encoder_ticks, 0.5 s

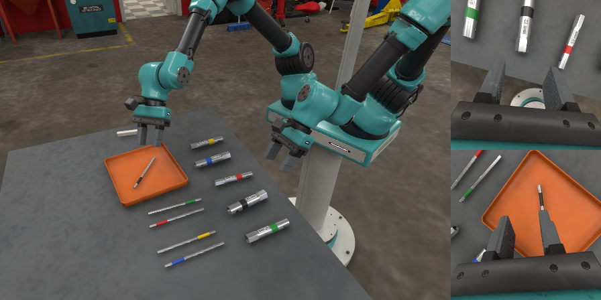R joints -7 42 87 -6 21 154, 778 -181 123, 50 32 -80, 54 -84 0, 36. L joints -5 27 133 -133 17 -64, 577 131 112, 54 -13 -83, -23 -97 0, 53. Camera 1143 498 642, -57 -57 -60, -71 71 -1
1970,2528,3042,1985,2281,3797,36,1989,2351,3561,539,2241,1321,53

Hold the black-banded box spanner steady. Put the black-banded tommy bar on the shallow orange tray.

1969,2528,3042,1984,2281,3798,36,1985,2341,3570,549,2242,1314,53
